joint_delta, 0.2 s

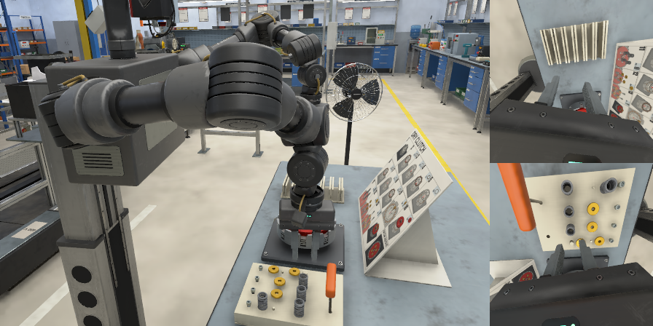R joints 105 25 -121 105 -63 7 75, 510 -201 110, 0 1 -100, -100 -6 0, 30. L joints 119 34 -120 106 -71 19 43, 520 276 222, 0 0 -100, 90 -43 0, 46. Torso joints 817. Base. Camera 493 -869 575, -15 92 -36, 99 15 -2

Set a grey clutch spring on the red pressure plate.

R497518493503502493476500 L500501500500500500499500 B500500500
